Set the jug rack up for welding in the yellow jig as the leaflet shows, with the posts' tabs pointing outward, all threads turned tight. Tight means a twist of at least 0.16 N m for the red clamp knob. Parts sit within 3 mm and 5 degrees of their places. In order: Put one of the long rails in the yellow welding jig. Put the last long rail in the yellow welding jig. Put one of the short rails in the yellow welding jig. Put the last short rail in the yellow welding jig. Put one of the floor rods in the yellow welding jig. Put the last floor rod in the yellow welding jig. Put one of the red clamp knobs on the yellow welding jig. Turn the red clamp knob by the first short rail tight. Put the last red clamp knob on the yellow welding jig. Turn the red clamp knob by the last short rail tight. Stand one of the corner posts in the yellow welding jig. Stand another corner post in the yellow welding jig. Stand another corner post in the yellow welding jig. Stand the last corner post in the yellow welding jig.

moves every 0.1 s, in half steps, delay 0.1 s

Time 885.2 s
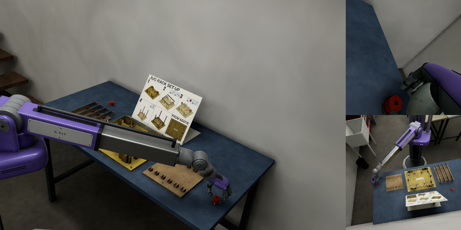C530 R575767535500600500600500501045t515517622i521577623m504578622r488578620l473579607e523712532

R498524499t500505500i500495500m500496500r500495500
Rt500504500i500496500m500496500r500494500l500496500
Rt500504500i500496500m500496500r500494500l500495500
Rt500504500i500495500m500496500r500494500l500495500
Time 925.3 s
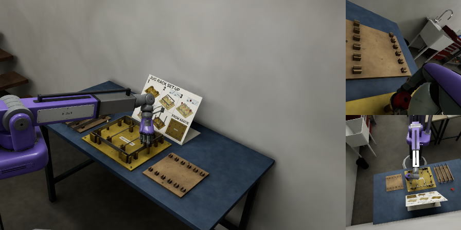C530 R491757615501600502523501403023t511527621i522563623m504567622r487559619l473562607e461702625

R500498500t501520493m500495498
hold
R500498500500506500500t500522493i499487497
R500498500500522500500t500522492
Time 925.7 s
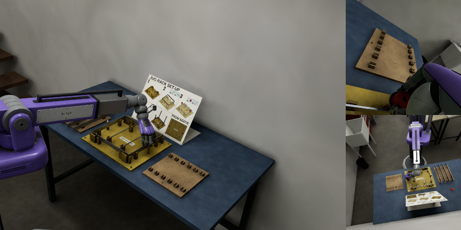C530 R491757615501600501546500411023t518526622i521564623m504565622r487559619l473562607e455702622

R498498499502534501500
R499498497502540501500m501494498
R499498497500532500500
hold
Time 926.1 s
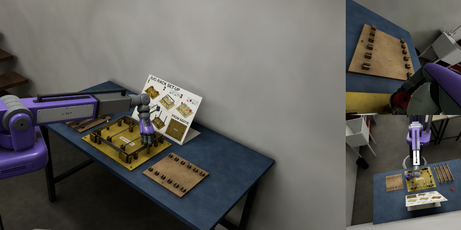C530 R491757616501600502528501404023t513527621i522564623m504567623r487559619l473562607e459702624

Rt507521493m500491498
R496498498502502501500
hold
Rt509522493m500491497
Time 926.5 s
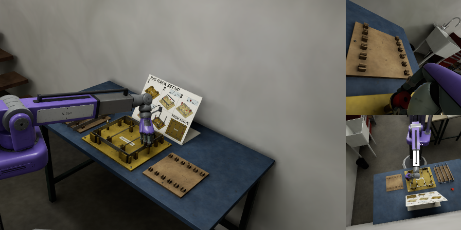C530 R491757616502600501521501402023t512527621i522563623m504567623r487559619l473562607e461702625

R499498497500500500500
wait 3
Rt509519494i499490498m500493498
Rt504508498i499496499m500497499
R496496498t500499500i500501500m500501500
Rr500501500l500501500
Ri500501500m500501500r500502500l500502500
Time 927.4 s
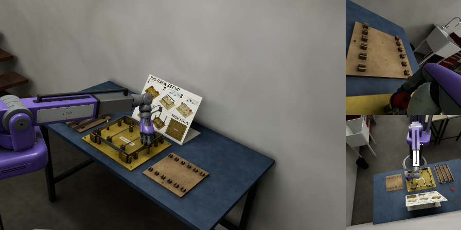C530 R491757615501600501521501402026t512525622i522565623m504568623r487559619l473562607e461702625

Rt500499500m500501500
Rt500498500i500502500m500502500r500503500l500503500
Rt500494500i500507500m500505500r500507500l500508500
Rt502494500i499512499m500506500r500509500l500512500
Rt502497500i499510499r500510500
Ri499504499m500501500r500508500
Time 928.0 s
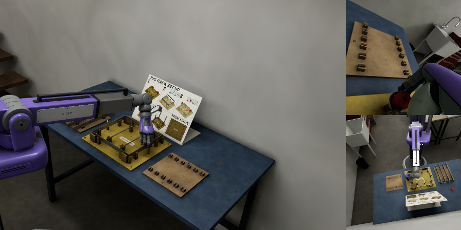C530 R491756616501600501521501402037t513521622i522572624m504573623r487567619l473570608e461702625

Rt501501500i500499500l500503500
Ri500498500
Rr500501500
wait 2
R497498497499500502500
R495498496498494504500
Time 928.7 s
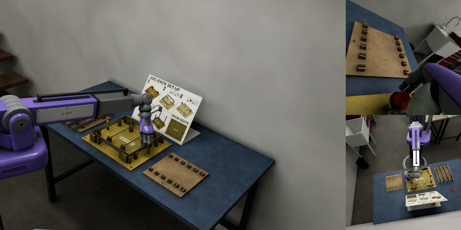C530 R491756615501600501521501402039t514520622i521575623m504574623r487575619l472577607e461702625

R497498497499456502500
R499498497500412500500
R496498498500388500500
R496496498501382498500t500502500m500497499r500499500l500498500
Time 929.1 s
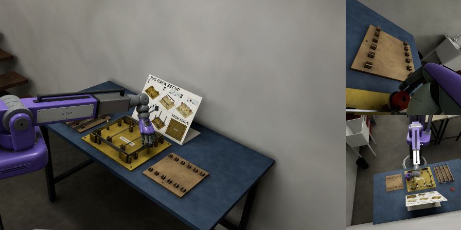C530 R490757615500600501547501412039t515520622i521575623m504574623r487575619l472577607e455702622

R498496499501380498500t500505500i500496500m500494499r500495500l500494500
R497496497501388498500m500494500l500496500
R499498497502426496500t500505500r500495500l500495500
R499498497502466496500t500504500i500497500m500496500r500495500l500494500
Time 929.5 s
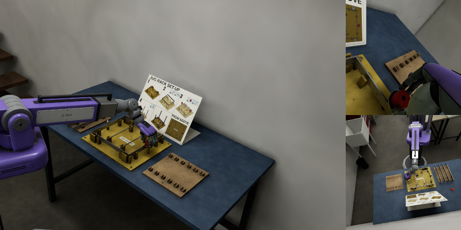C530 R490756615499600500596501472032t515524622i521572623m504569623r487571619l472572607e443701605

Rt500504500i500497500m500495500r500495500l500493500
Rt500499500m500495500r500495500l500494500
Rt500501500i500501500m500499500l500497500
R499498497t501510497i499497499m500498498l500500501
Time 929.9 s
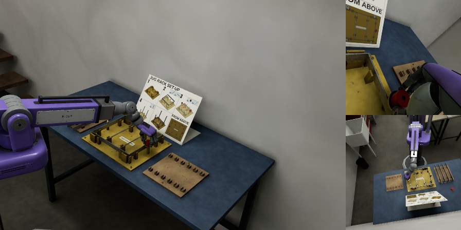C530 R490756615500600500599500486027t515526622i521569623m504566624r487565619l472565607e442701601

Rt502519494i499492499m500496498
Rt503524491i499489498m500493497
Rt502519493i500491498m500494498
Rt501516495i500492498r500499500l500499500
R501498498500518500500t502518494i500490498m500493498
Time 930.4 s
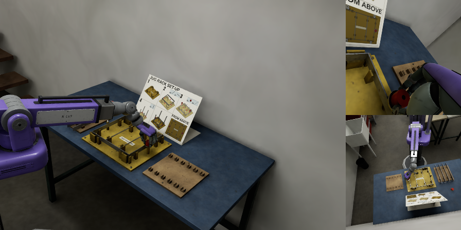C530 R490756615500600500599500486024t515529621i521569623m504566623r487564619l472566608e442701601

R501498498500556500500t502520493i500489498
R503498499500588500500t502518494i499490498
R503498497499604502500t504520493i499490498
R502498496499608502500t508521492m501492497
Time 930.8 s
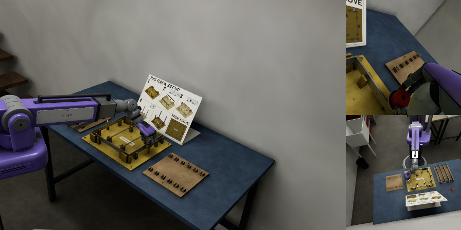C530 R490756615500600501590500456023t511529621i522568623m504566623r487563619l472565608e444701608

R502498496499608502500t511521493
R500498500500474500500t514521493i499490498m500495498
R504498502
Rt518520493m500496499
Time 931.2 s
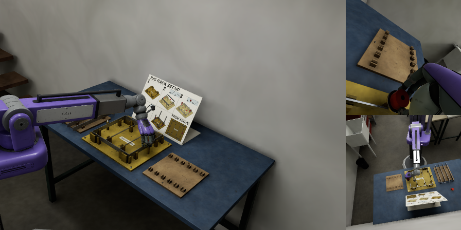C530 R490757615499600501561501421019t505531620i521567622m504563622r487563619l472565608e451702618

Rt511520492i499488497m500498499
hold
R505498503501504498500t511522491i500487497
R505498503501518498500i500487497
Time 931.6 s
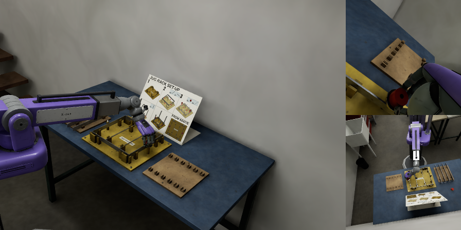C530 R489756615500600500575501434020t512530621i520568623m504562621r487563619l472565608e447701614

R507498503500532500500t511523491
R507498503502538501500
R506498501502536501500
R506498501500524500500t516522491
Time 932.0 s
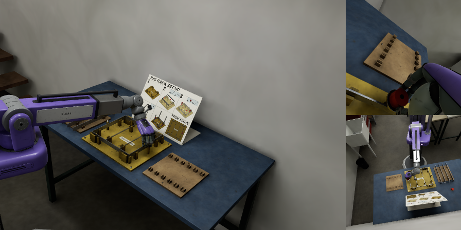C530 R489756615500600501561501420019t508531621i521568623m503563622r487563619l472565608e450702618

hold
Rt519522491
hold
R501500498500500500500
hold
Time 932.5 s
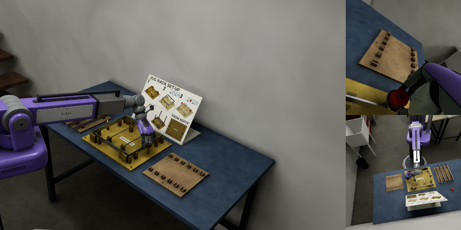C530 R489756615500600500555501416019t508531621i521567623m504563622r487563619l472565608e452702620

hold
Ri498486497m500500501
hold
R501500498500500500500
Rm501497499
hold
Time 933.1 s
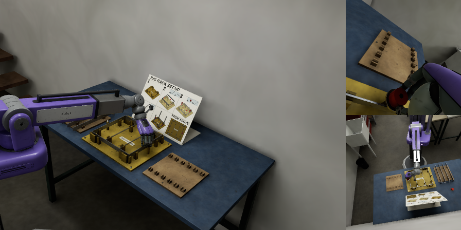C530 R489757615500600500556500417018t510532621i521568623m504561622r487563619l472565608e451702619

hold
Rt515520491
hold
Rt511516494i500489498
R510498502t505506498i500496499
R515496505503502499500t500499500i500501500
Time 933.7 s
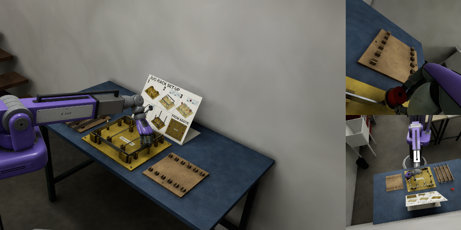C530 R488757614500600500556500417016t512532621i519568623m505559621r487563619l472565608e451702619

Rm500501500r500501500l500501500
Rt503500500i500501500m500502500r500502500l500502500
Rt504500500i500501500
R508498502500500500500t505499500i500503500m500504500r500503500l501504500
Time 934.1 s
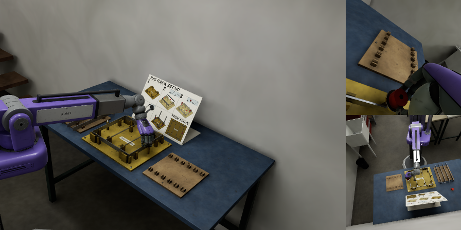C530 R489756615500600501555501416021t508529621i519570623m504560621r487564619l472566608e452702619

Rt506494500i500506500m501510501r500508500l501507499
R506498501t507492500i501507500m501514501r500510500l501508499
Rt506492500i501504500m501515501l500509499
Rt503496501i501501500m500507501
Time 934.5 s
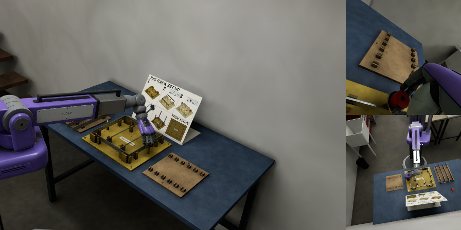C530 R490756615500600501555501416037t515522621i520576623m505572622r487573619l473573608e453701620

Rt500499501i501498500m499501501l499503500
hold
Rt499502500
Rt499501500m500499500
hold
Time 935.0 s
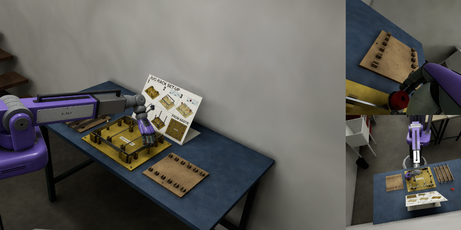C530 R490756615500600501555501416040t515520622i521575623m504575623r487575619l472577607e453701620

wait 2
R499470497t500497500i500503500m500503500r500504500l500503499
R498444499500498500500
R491440509500492500500
R484454526500482500500
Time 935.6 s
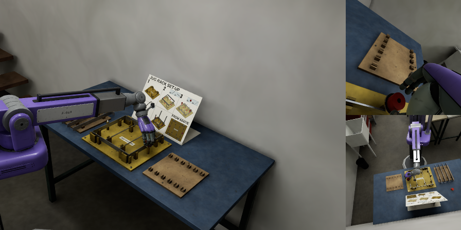C530 R490751615500600501555501417043t515519622i521577623m504577623r487578619l472579607e452697620

R472476547502472501500
R463490562502464501500
R456500572502460501500
R454504576500458500500
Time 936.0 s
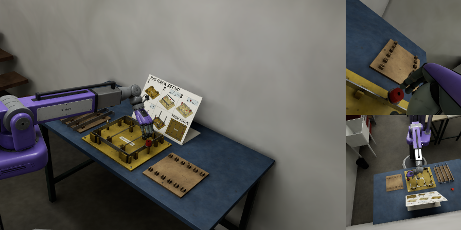C530 R485745624499600501569501427045t515518622i521578623m504578623r487579619l472580607e445692624

R454508576500458500500
R454508576502458501500
R456506577502460501500
R456506577502460501500
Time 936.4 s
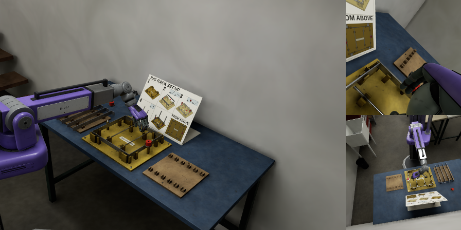C530 R476747639499600500586501450045t515518622i521578623m504578623r487579619l472580607e434693631

R456506577502458501500
R453506578502458501500
R453506578502458501500
R454506576502458501500
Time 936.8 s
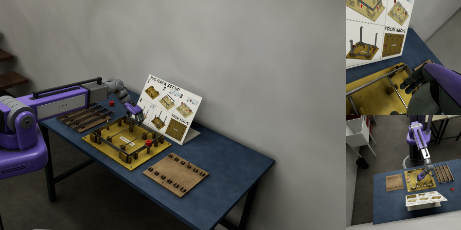C530 R467748655499600500597501476045t515518622i521578623m504578623r487579619l472580607e425694637

R456506577502458501500
R456508577502460501500
R453508578502460501500
R454506576502458501500
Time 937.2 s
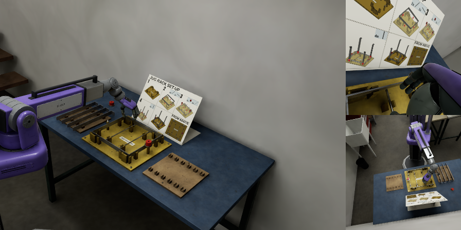C530 R458750671498600500600502504045t515518622i521578623m504578623r487579619l472580607e418696644

R453506578502458501500
R455506578502458501500
R455506578502458501500
R455506578502460501500
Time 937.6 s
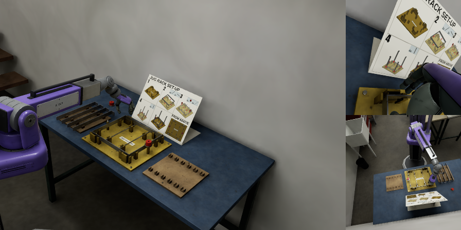C530 R449752687498600499595502532045t515518622i521578623m504578623r487579619l472580607e413697652

R455506578503460499500
R454506580503458499500
R457508579502458501500
R459508580502458501500
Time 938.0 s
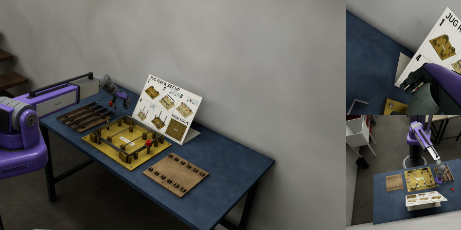C530 R439753703499600499582501558045t515518622i521578623m504578623r487579619l472580607e409699661

R461508579504460502500
R463508580504458500500
R465510581502458501500
R466508583502458501500
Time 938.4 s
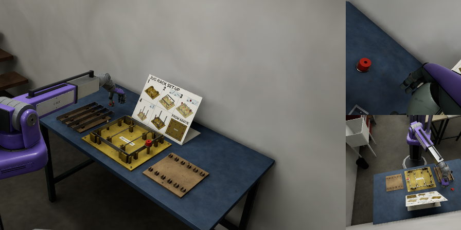C530 R431756719500600500562501578045t515518622i521578623m504578623r487579619l472580607e408701672

R466508583502460501500
R469508582503460499500
R469512576502460501500
R473516569502464501500
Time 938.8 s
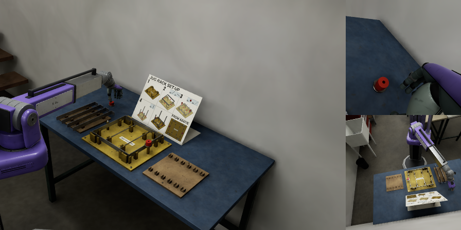C530 R424758736500600500538500593045t515518622i521578623m504578623r487579619l472580607e409703685

R478522552502472501500
R488526530502480501500
R494520513
hold
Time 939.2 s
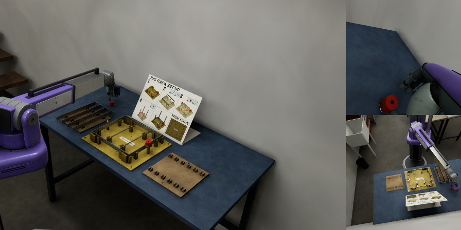C530 R420762747500600500518500598045t515518622i521578623m504578623r487579619l472580607e410708695

hold
R502496496500500500500
hold
R501508498
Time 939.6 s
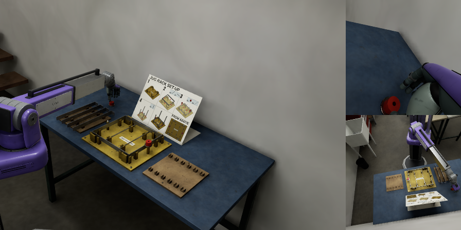C530 R420764748500600500516500599045t515518622i521578623m504578623r487579619l472580607e411709696

R502526501
R501542503t500504500i500497500m500496500r500497500l500497501
R502548501t500506500i500495500m500494500r500495500l500495501
R501536498i500495500
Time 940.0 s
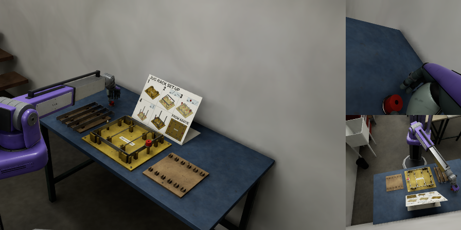C530 R420768748500600500516500599044t515518622i521577623m504577623r487578619l472580607e411713696

R501516498t500504500i500495500m500494500r500495500l500495501
Rt500504500i500495500m500494500r500495500l500495500
R499498497i500495500m500494500r500495500l500495500
Rt500504500i500495500m500494500r500495500l500496500
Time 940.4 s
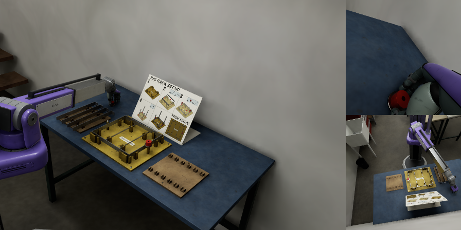C530 R420773748500600500516500599031t515524622i521571623m504569623r487572619l472573608e411717697

Rt500504500i500495500m500494500r500495500l500494500
Rt500503499i500499500m500499499r500494500l500493500
Rt500510497i500496499m500498498r500494500
Rt501516495i500493498m500497498r500496500
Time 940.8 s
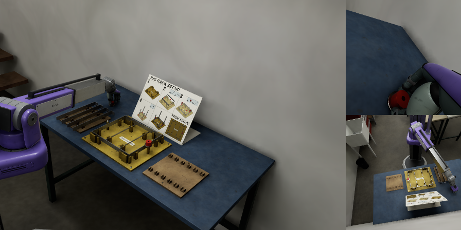C530 R420773748500600500516500599026t515525623i521567623m504565624r487566619l472566608e411717697

Rt501517495i500491498m500495498
Ri500490498m500494498r500499500
hold
Ri499490498m501493498
hold
